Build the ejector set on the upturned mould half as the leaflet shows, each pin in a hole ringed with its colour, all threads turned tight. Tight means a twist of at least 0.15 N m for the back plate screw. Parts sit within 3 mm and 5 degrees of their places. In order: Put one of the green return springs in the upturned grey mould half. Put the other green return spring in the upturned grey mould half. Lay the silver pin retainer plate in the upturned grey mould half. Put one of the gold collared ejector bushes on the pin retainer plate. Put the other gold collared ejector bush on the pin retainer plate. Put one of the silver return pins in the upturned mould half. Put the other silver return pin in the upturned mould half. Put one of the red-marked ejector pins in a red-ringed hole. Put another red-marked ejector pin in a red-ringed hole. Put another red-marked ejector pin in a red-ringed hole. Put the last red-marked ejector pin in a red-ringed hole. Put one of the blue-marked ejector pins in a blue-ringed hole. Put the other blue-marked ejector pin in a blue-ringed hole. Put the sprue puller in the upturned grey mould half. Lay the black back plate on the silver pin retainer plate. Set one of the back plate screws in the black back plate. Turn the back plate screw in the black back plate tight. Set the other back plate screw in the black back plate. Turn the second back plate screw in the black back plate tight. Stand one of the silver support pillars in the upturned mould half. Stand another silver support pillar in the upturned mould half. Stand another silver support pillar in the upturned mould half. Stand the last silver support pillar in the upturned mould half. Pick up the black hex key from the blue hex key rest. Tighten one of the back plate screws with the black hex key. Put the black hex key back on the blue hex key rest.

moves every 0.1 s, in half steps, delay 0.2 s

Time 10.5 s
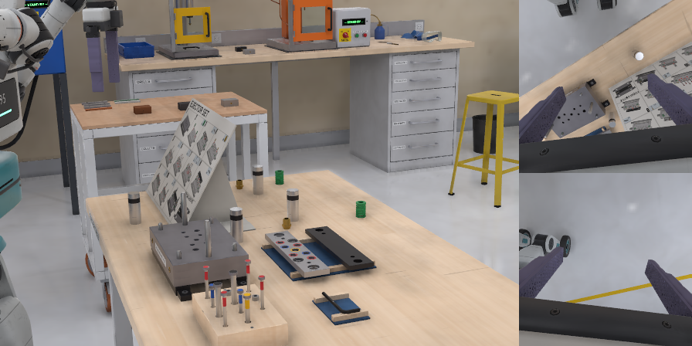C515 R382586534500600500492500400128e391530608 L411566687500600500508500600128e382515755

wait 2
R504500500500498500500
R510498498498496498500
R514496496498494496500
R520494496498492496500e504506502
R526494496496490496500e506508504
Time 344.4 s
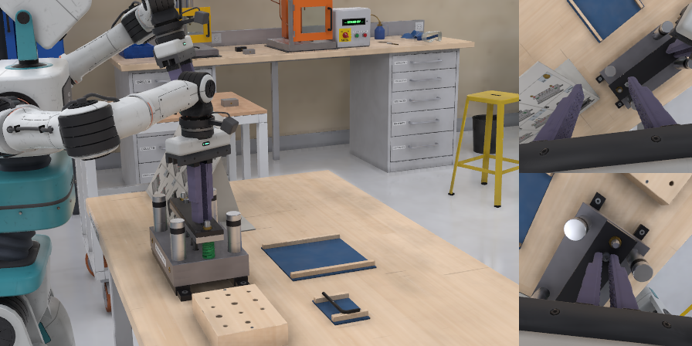C515 R468625621500600500428500431012e430563556 L463582669526596495481500402070e425535742

hold
R500496500
R500476500
R502454498500502500500
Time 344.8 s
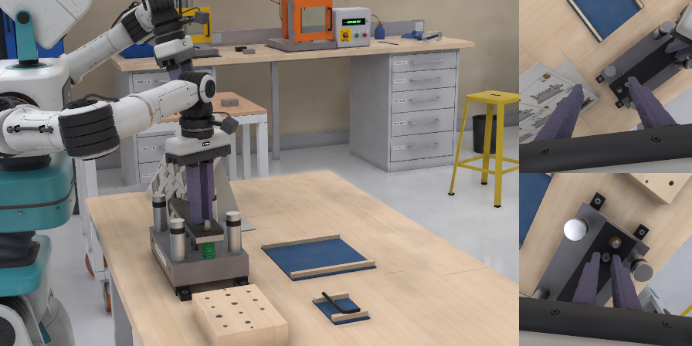C515 R468625621500600500427500431018e430563556 L463582669526596495481500402070e425535742

R506442496500508500500
R510444494500518500500
R514470490500528500500
R518496488500534500500
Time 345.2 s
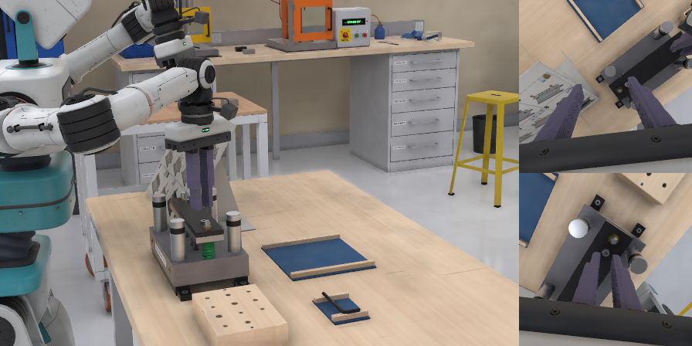C515 R468616620500600500425501433018e430560556 L463582669526596495481500402070e425535742

R520510486500536500500
R520512486500536500500
R520512486500536500500e498494500
R518510486500536500500e498494500
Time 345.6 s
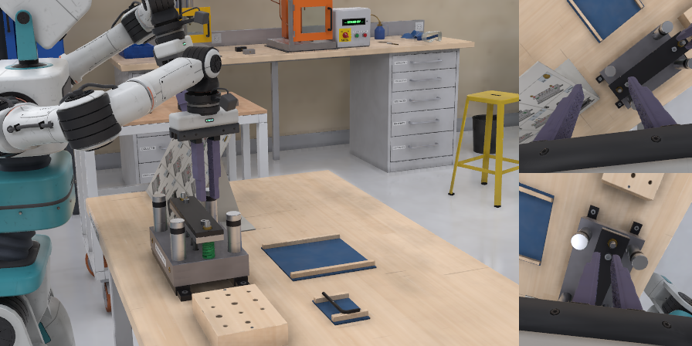C515 R472613618500600500412501453018e430559556 L463582669526596495481500402070e425535742

R518510486500536500500
R520510486500536498500
R520510486498536498500
R520512486500536500500 L500502498500502500497
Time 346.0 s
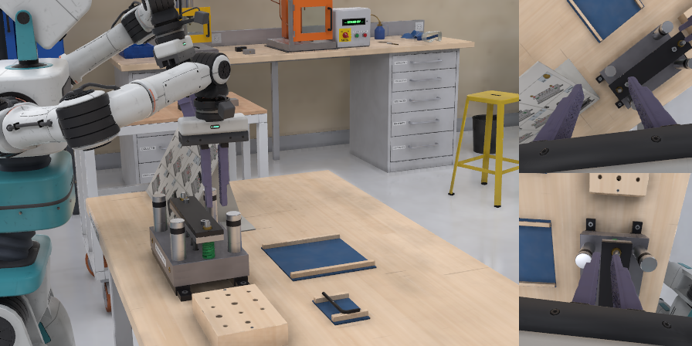C515 R476615614500600500402500480018e429559556 L463582669526596495481500402070e425535742

R520512486500536500500 L500508482498508496500
R520510486500536500500 L497516460496516492500
R518510486500536500500 L493524440496522488493
R518510486500536500500 L493530428494528484490
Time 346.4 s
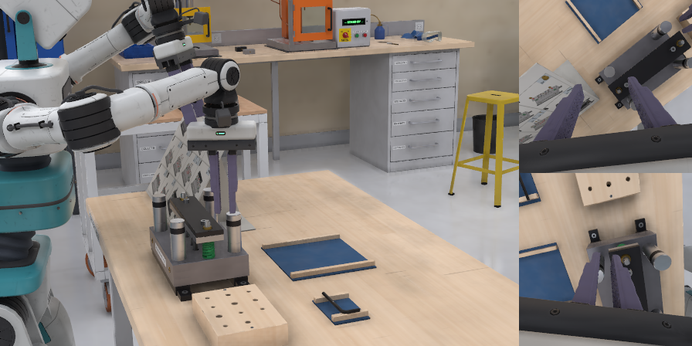C515 R481618611500600500400500508018e430560556 L463583667527596494478500402069e426536742

R520510486500536500500 L493532422492532482500
R520510488500536498500 L493532420490532482497e510516478
R520510488500536498500 L491534418490532484500e510516476
R520510486500536500500 L491534418490532484500
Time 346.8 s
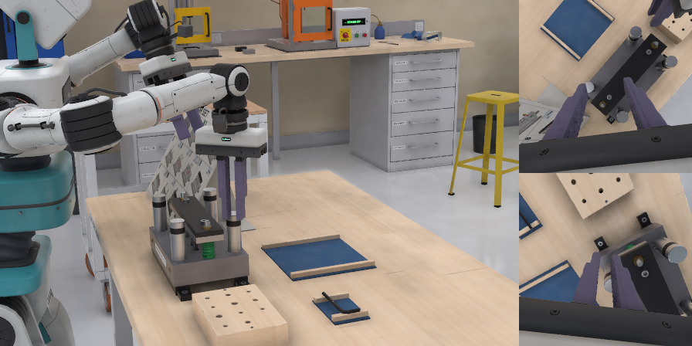C515 R485620608500600500407500536018e431561557 L462589652535592483458499409057e428540737

R520512486500536500500 L489532418488532484500
R520512486500536500500 L489532418486532486500
R518510486500536500500 L489532418486532486500
R520510488502536498497 L489532420486530486500
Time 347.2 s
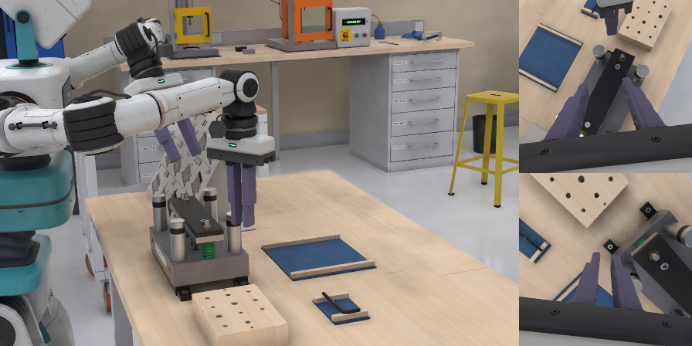C515 R490623605500600500423500563018e432562558 L460597631540584465435499424054e431547729

R520510488504536498500 L489542426488528488500
R520510486504536500500 L491552436488526490500
R520510488506536498500 L493550460492516494500
R520510490506536498500e496498496 L496542486e502516496
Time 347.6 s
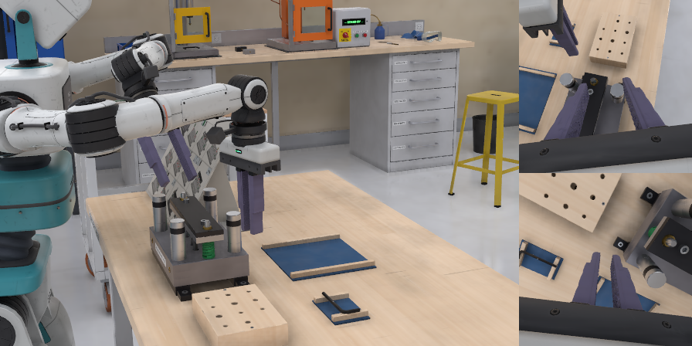C515 R493625602501600501441499580018e432563558 L457605616539578450421500439054e433553725

R520510488506536498500 L498524498e500504498
R522508490508534496500
R520510490510534496500 L502500502500500500500
R520510490512534496500 L500500500
